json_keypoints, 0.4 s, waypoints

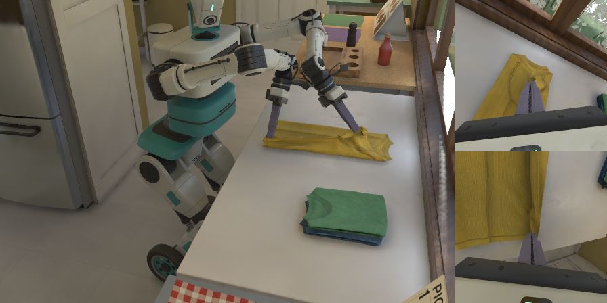R 337 -27 797, 0 -47 -88, 17 -87 47, 2. L 603 84 835, 62 6 -78, 56 -74 38, 3. Base. Camera 888 -1305 1601, -42 74 -53, 88 48 -3
{"right": {"points": [337.3, 30.3, 903.1, 335.3, -16.9, 792.3, 339.0, -36.4, 802.7]}, "left": {"points": [529.0, 76.9, 929.1, 609.8, 75.7, 839.6, 597.0, 92.7, 830.8]}, "base": [0.0, 0.0, 0.000]}

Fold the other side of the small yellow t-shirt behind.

{"right": {"points": [336.7, 43.8, 890.5, 334.9, -13.1, 784.5, 338.2, -29.7, 795.2]}, "left": {"points": [527.5, 100.4, 904.1, 605.9, 96.0, 812.8, 593.8, 109.3, 803.9]}, "base": [-0.1, 0.1, 0.000]}
